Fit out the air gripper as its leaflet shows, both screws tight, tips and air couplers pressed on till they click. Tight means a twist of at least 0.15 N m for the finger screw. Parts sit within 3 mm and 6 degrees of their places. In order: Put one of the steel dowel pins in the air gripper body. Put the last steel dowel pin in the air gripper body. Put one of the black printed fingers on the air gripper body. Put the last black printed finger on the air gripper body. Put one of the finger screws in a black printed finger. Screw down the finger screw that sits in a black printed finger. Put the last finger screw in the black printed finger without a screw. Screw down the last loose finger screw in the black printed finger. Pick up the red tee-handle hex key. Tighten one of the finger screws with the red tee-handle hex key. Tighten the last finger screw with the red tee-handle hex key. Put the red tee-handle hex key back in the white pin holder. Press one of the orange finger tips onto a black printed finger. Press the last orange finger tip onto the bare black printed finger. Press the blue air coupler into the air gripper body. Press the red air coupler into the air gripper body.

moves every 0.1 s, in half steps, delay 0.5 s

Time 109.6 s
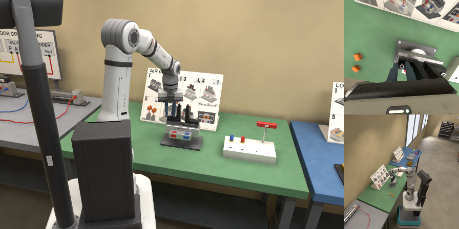C526 R499636530500600500598500518020e461533458

R500498500500372500500
R500498500500372500500
R500500500500372500500
R500500500500380500480
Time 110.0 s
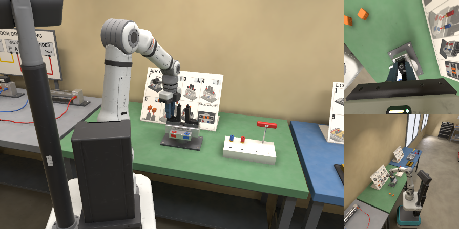C526 R499636530500600500547500588020e461533458

R500500500500422500500
R500500500500468500500
hold
hold
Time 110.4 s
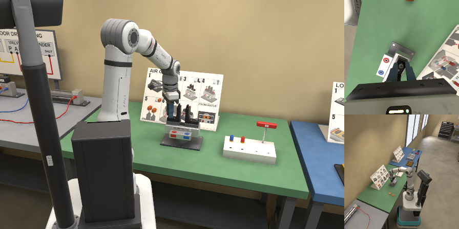C526 R499636530500600500460500592020e461533458

hold
hold
hold
R498500500500550500500
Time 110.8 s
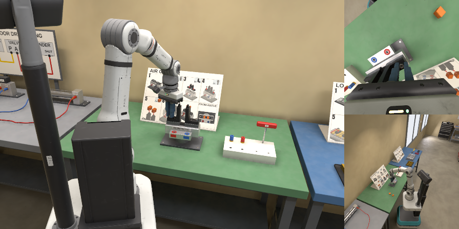C526 R499636530500600500423500564012e461533458

R498500500500600500500
R498500500500628500500
R498500500500630500500
R498500500502630500500
R498500500502630500500
R498500502500630500500
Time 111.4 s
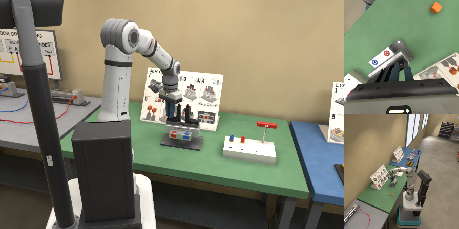C526 R499636530501600500439500579012e461533458

R498500502500630500500
R498500502500630500500
R498500502502630500500
R498500502502632500500
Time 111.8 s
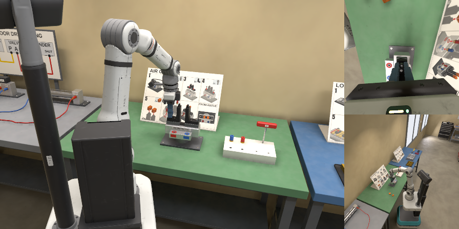C526 R499636530501600500523500597012e461533458

R498500502502632500500
R498500502502630500500
R498500502502630500500
R498500502502630500500
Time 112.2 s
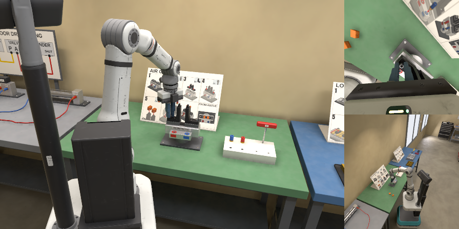C526 R499636529500600499590500543012e461533458

R498500502502630500500
R498500502502630500500
R498500502502630500500
R498500502502630502500
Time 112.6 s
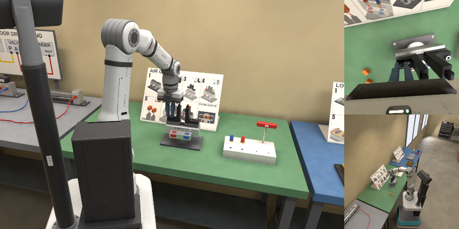C526 R499636530500600499590500456012e461533458

R498500502502630500500
R498500502502632500500
R498500502502632500500
R498500502502630500500
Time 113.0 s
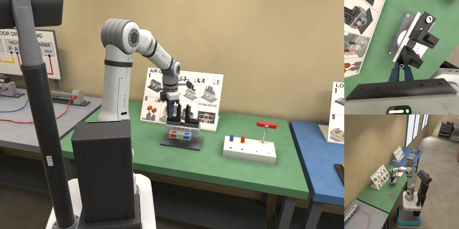C526 R499636530500600500521500402012e461533458

R498500502502630500500
R498500502502630500500
R498500502502622500500
R498500502502580500500
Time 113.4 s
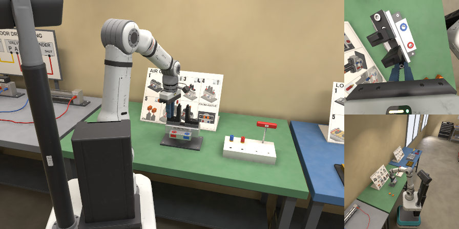C526 R499636530500600500436500423012e461533458

R498500502500534500500
hold
hold
R498500500502502500515
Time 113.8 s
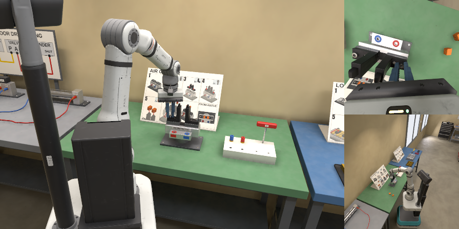C526 R499636530500600500400500502012e461533458

R498500500502502500509
hold
R498500502500500502500
hold
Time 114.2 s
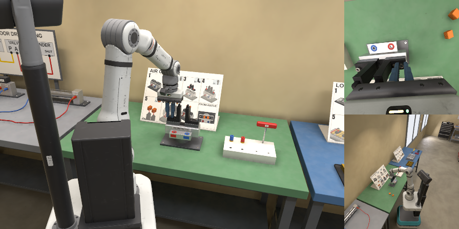C526 R499636530500600500403501526012e461533458

hold
hold
R500476498500494500500
R502448498500486500500
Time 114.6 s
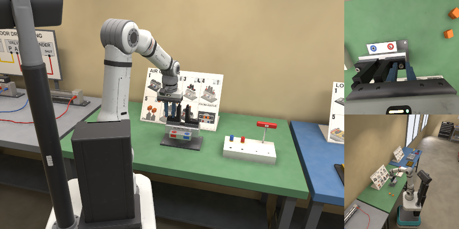C526 R499636530501600500404501526021e461533457

R504418499500470500500
R510402498500454500540
R529398494500440500540
R551406488500434500540
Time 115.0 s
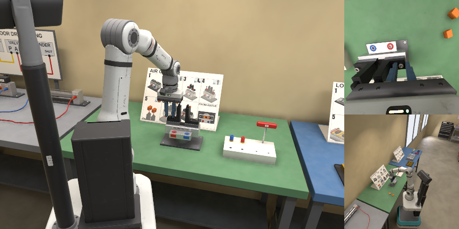C526 R499636530500600500403500526021e461533458

R577430486498428500540
R596454482498422500540
R610476479498418500540
R614490479500414500540
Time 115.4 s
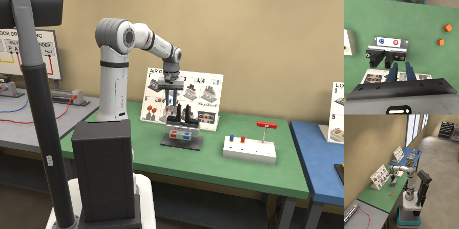C526 R500619530500600501400500501021e459532453

R614502479500412498540
R614508479500410498535
R614510479500408498500
R612514479500408500500
